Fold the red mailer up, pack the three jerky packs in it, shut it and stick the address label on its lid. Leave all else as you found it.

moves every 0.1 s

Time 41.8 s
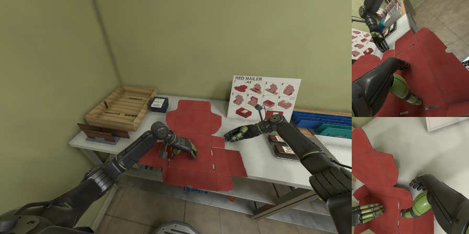C541 R576629356413539470505568573075t515502624i521592625m504592625r487592622l472594608e607585277 L510641333502600501400502498096t515512623i521396625m504394626r487393622l472396602e429616291

Re490512501 Lm499498500
Re490511501
Re489511502
hold
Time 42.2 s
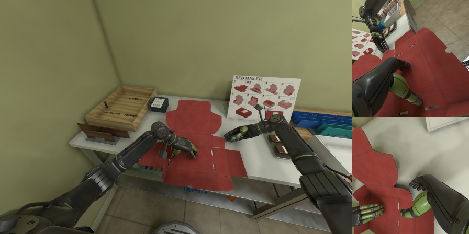C541 R575629356413539470506568573075t515502624i521592625m504592625r487592622l472594608e603591277 L510641333502600501400502498096t515513623i521396625m504394625r487393622l472396602e429616291

hold
R500499499 Lm499498500
hold
Lt500499500
R498499499
R491499498 L500504499m499497500
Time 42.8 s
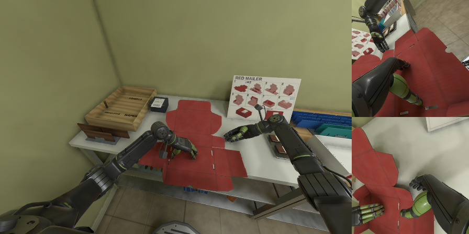C541 R575629356413539470505568573075t515502624i521592625m504592625r487592622l472594608e602591277 L510641333502600501400502498096t515512623i521396625m504394625r487393622l472396602e429616291

R483500497 L500505499
R480501497 Lm499497500
R482500495500501501500
R489495489501503505500
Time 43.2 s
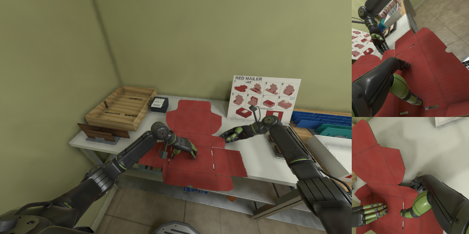C541 R568629355413539470506568573075t515502624i521592625m504592625r487592622l472593608e603595275 L510641333502600501400502498096t515512623i521396625m504394625r487393622l472396602e429616291

R497491482502504509500
R499488478503504511500i500499500 L500505498
R497486478504504511500
R491485479506503511500
